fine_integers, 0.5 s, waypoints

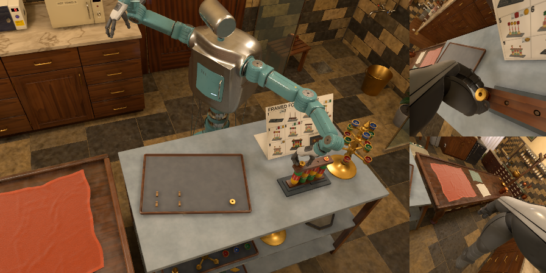R 445 -363 1315, 0 0 -100, 100 0 0, 96, tips 15 -12 123, 21 106 124, 4 106 125. L 265 691 998, -5 13 -99, -34 93 14, 30, tips 15 -24 124, 24 -69 126, 6 -69 125. Base. Camera 1384 906 2281, -54 -39 -75, -64 76 7
44477,-36297,131475,-22206,-22220,1,9600,1504,-1202,12308,2121,10563,12425,405,10632,12533,26497,69089,99759,5445,-30613,-2120,3036,1489,-2384,12407,2400,-6933,12555,633,-6908,12522,0,0,0

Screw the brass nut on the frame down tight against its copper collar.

44470,-36299,131476,-22207,-22220,1,9600,1500,-1198,12309,2123,10560,12426,403,10630,12534,26562,69201,99735,15618,-26415,-1881,2987,1488,-2471,12411,2404,-6915,12557,634,-6899,12526,0,0,0
